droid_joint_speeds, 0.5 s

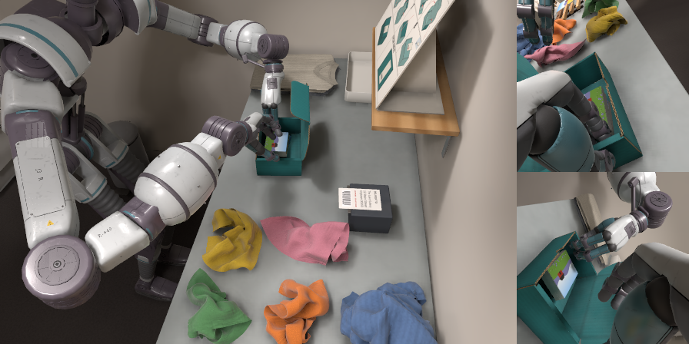R joints 77 56 -69 128 67 -36 -43, 585 -28 959, 55 25 -79, -19 97 18, 62, tips 21 17 153, 30 99 155, 6 99 154. L joints 40 53 -26 121 79 -73 -37, 527 206 862, 0 0 -100, -21 98 0, 4, tips 21 -45 152, 30 -68 154, 6 -70 154. Torso joints 473. Base. Camera 774 -872 1728, -19 68 -71, 98 21 -7

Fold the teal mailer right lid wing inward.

[0.05, -0.06, 0.06, -0.35, 1.21, -0.25, -1.61, 0.48, 0.000, 0.000, 0.000, 0.000, 0.000, 0.000, 0.000, 0.000, 0.000, 0.00, 0.00, 0.00, 0.00, 0.00, 0.00, 0.00, 1.00, 0.000, 0.000, 0.000, 0.000, 0.000, 0.000, 0.000, 0.000, 0.000, 0.000, 0.000, 0.000, 0.000]
